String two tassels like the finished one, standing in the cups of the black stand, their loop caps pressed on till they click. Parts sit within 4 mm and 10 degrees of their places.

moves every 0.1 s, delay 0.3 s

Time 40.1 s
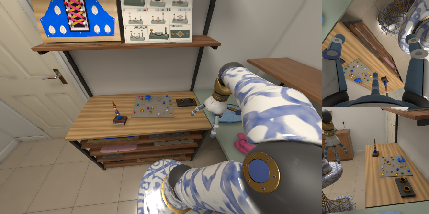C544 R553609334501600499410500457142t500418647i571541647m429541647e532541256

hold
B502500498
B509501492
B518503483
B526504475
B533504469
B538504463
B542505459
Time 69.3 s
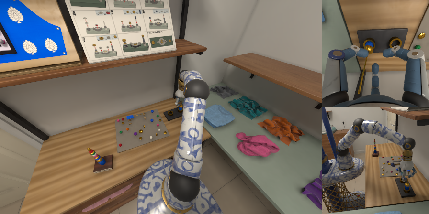C544 R530653411500600500401500515036t500474633i523513633m477513633e528564334

R454516485499503500500
R454516485500502500500
R454516485500502500500
R454516485500502500500
R454517485500502501500
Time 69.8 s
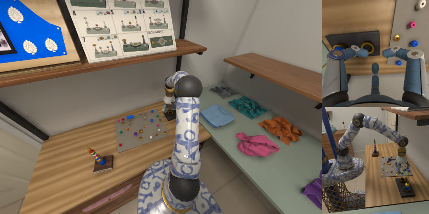C544 R505661401500600500402500519036t500474633i523513633m477513632e518559331

R457518486500503501500
R462518488
R471515490500501500500
R482510493500501500500
R492505497
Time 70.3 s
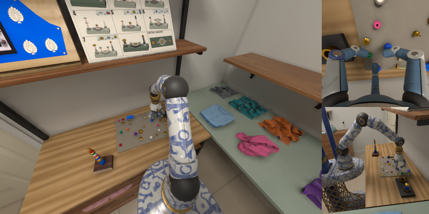C544 R479671393500600500403500524036t500474633i523513633m477513632e506561332

hold
hold
hold
hold
R500505500
R500510500
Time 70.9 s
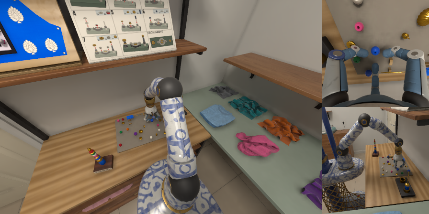C544 R476673392500600500403500525036t500474633i523513633m477513632e503562332

R500513501
R500515500t500502500i498499500m502499500
R500514500t500505500i496497500m504498500
R500511500m504498500
R500506500t500504500i496497500m504498500
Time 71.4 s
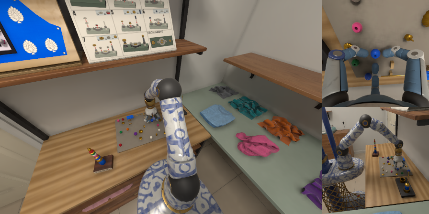C544 R476679392500600499403500525036t500474633i522513633m478513633e502565335

R500502500t500503500i496498500m504498500
Rt500503500i495498500m504498500
Rt500504500i495498500m504498500
Rt500499499i499500499m501500499
Rt500501498i497498497m504498497
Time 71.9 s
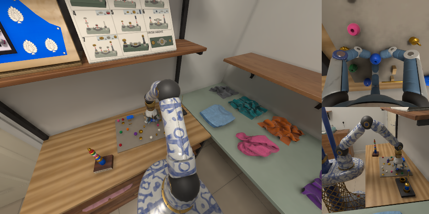C544 R476682392500600500403500525023t500480633i517510633m483510633e502566336

R500499500t500502497i496497496m505497496
R500493500t500503498i495497497m505497497
R501485500t500503499
R504475501m504498498
R510467504
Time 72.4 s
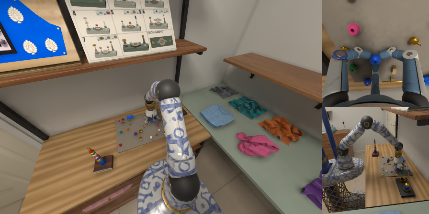C544 R476681392500600500403500525021t500481632i516508632m484509632e502566335

R520464509499500500500
R529465514
R533466517
R534466516
R535467516500500500500
